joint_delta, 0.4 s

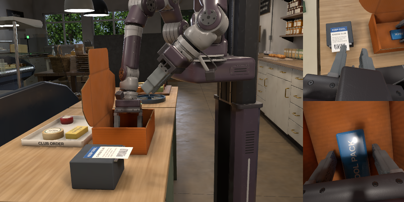R joints -40 29 64 74 105 10 43, 331 86 25, 9 29 -95, 95 -30 0, 76. L joints 70 15 24 126 -108 -48 9, 294 378 238, 64 -30 -71, -53 -84 -12, 30. Torso joints 776. Base. Camera 421 1082 351, -18 -96 -21, -98 19 -3

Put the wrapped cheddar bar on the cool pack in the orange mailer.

R541301504677496525499500 L500502503499503501496500 T502 B500500500
